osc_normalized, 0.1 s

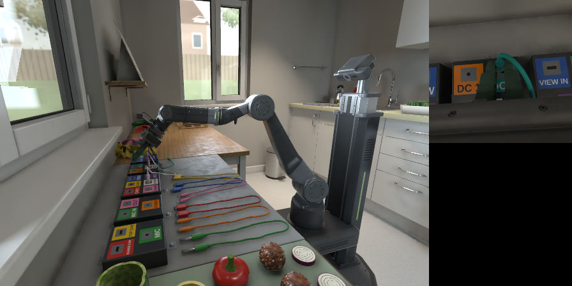R 794 -185 838, 66 0 -75, 0 -100 0, 9. Base. Camera 712 714 1103, -27 -93 -25, -96 28 -2

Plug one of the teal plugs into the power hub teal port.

[0.002, 0.003, -0.017, 0.000, 0.000, 0.000, 1.00, 0.000, 0.000, 0.000]
